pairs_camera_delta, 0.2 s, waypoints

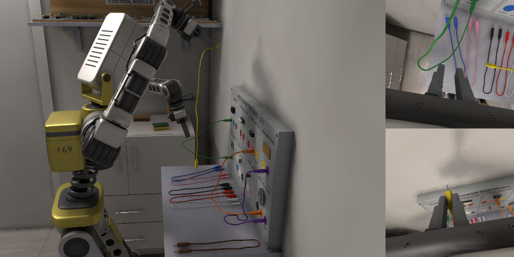R 72 -306 1247, 81 52 27, 11 32 -94, 11. L -24 22 1482, 31 89 34, 10 32 -94, 20. Base. Camera 685, 1 -95 -32

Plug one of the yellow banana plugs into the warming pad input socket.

R: position x=+0 y=+0 z=+0 grip=-11 | base forward=+0 left=+0 turn_left=+0.0
